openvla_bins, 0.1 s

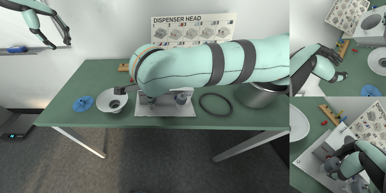R 23 0 380, 6 67 74, 9 -74 66, 33, tips 12 16 104, 21 61 106, 5 62 106. L -245 -154 297, 5 66 75, -55 64 -53, 26, tips 12 -20 104, 21 -58 106, 5 -59 106. Base. Camera 393, -5 -66 -75

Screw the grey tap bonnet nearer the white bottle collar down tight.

128 128 128 126 99 96 118 128 126 128 128 131 128 128 130 128 128 128 128 128 128 128 83 128 128 128 128 128 128 128 128 128 128 128 128
